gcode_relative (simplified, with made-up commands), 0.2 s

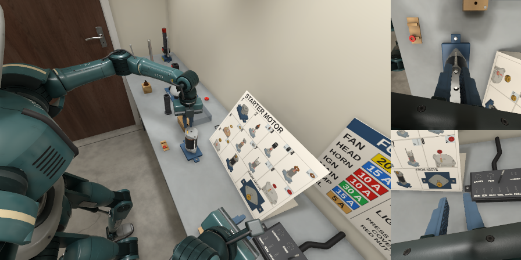R 533 -331 197, 75 19 -64, 24 -97 -1, 24. L 540 113 146, 0 0 -100, 99 -17 0, 14. Base. Camera 352 -404 673, 28 64 -71, 93 -37 3

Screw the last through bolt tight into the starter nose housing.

T2 G91 G1 X0.0 Y0.0 Z0.0 A0.0 B0.0 C0.3 S13.7
